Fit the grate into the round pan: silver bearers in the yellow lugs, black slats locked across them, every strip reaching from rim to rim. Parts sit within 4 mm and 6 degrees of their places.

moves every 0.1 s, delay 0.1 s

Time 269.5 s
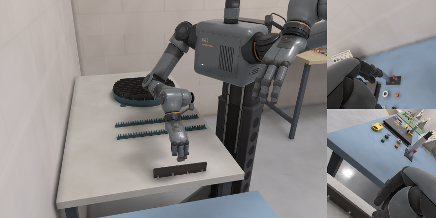C526 R515662474498600502523503403007t517535624i525559624m506559624r487540567e489628582 L569570418500600500567500574096t517513622i529394623m506393625r482393621e659539482

R500503502
R500500501
hold
R500501500t500498500i500502500m500502500
R500505500
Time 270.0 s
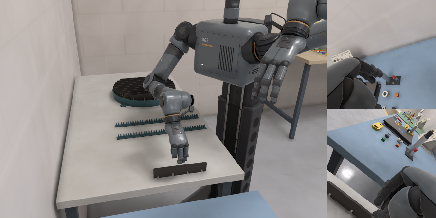C526 R515664475498600501523502403007t517535624i525559624m506559624r487540567e490629583 L569570418500600500567500574096t517513622i529394623m506393625r482393621e659539482

R500510500
R500512500
R501512500
R501510500
R500509500
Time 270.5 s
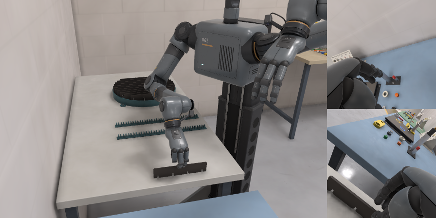C526 R515669475498600502523502403011t517533624i525561624m506561624r487540567e491630584 L569570418500600500567500574096t517513622i529394623m506393625r482393621e659539482

R499509501
R499508501
hold
R501501500
hold
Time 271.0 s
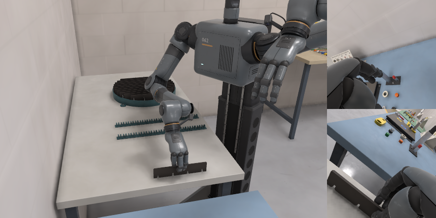C526 R515673475498600501523502403011t517533624i525561624m506561624r487540567e492631584 L569570418500600500567500574096t517513622i529394623m506393625r482393621e659539482

R500500500
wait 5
Rt500506500i500496500m500496500
hold
Rt500506500i500495500m500496500
Rt500506500i500495500m500495500
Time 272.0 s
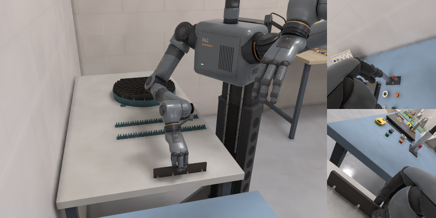C526 R515673475498600501523502403004t517537624i524558625m506558624r487540567e492631584 L569570418500600500567500574096t517513622i529394623m506393625r482393621e659539482

Rt500500499
Rt500506498i500497499m500498499
R499501501t502518493i499493497m500495496r500500498
Rt504528488i499489495m500491494r500500497
Rt504529487i499486494m500488494r500500497
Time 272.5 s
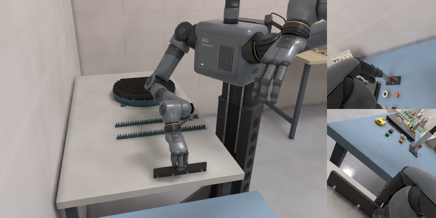C526 R515673475498600501523502403000t517539624i524555625m506555624r487540566e492631585 L569570418500600500567500574096t517513622i529394623m506393625r482393621e659539482

R500500500m500488494r500500497
Rr500500497
Rt504527487r500500497
Rr500500497
hold
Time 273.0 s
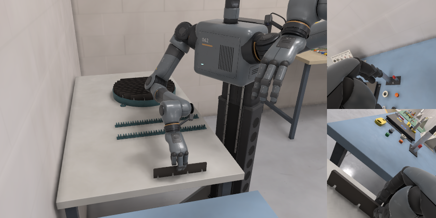C526 R515673475498600501523502403000t517541623i524556625m506555624r487540561e492631585 L569570418500600500567500574096t517513622i529394623m506393625r482393621e659539482

R500498500r500501497
R500495500499500500500
R500489500498499500500
R500482501497498499500r500501499
R500476501497498499500
